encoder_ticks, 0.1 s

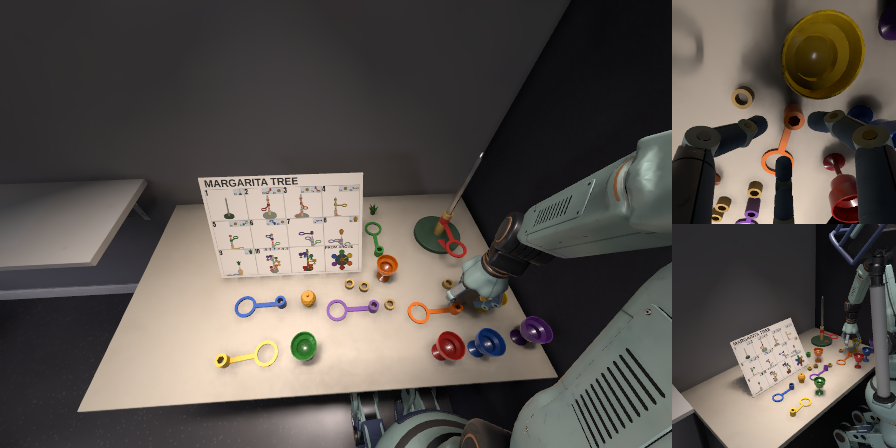R joints 25 6 136 10 28 161, 269 -137 78, 0 0 -100, -97 25 0, 47, tips 0 -27 147, 30 17 147, -30 17 147. Torso joints 162. Base. Camera 56 205 666, 62 -4 -79, -6 -100 0
2337,2115,3596,2164,2368,3877,47,0,-27,147,30,17,147,-30,17,147,162,0,0,2048

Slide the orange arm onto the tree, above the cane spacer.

2336,2117,3595,2161,2367,3877,47,0,-27,147,30,17,147,-29,17,147,162,0,0,2048
